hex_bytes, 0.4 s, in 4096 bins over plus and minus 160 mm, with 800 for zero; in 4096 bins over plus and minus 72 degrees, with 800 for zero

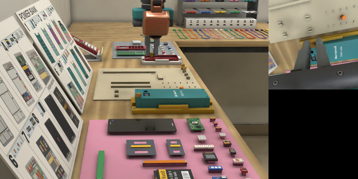R 52 250 1114, 0 100 0, 100 0 7, 12. Camera 1208, 0 31 95, 100 -1 0

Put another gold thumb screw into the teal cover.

65C6479FF7FC8005B4FFC
